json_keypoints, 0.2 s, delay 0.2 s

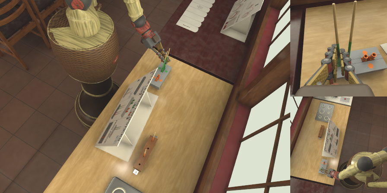R 498 80 105, 76 -22 -61, -28 -96 0, 5. Base. Camera 607 -677 1021, -12 46 -88, 92 38 7
{"arm": {"points": [407.1, 106.6, 178.4, 501.9, 91.5, 105.3, 494.9, 67.7, 105.3]}, "base": [0.0, 0.0, 0.000]}

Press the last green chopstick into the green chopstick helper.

{"arm": {"points": [406.9, 105.4, 181.8, 500.7, 88.3, 108.2, 495.0, 69.1, 108.2]}}
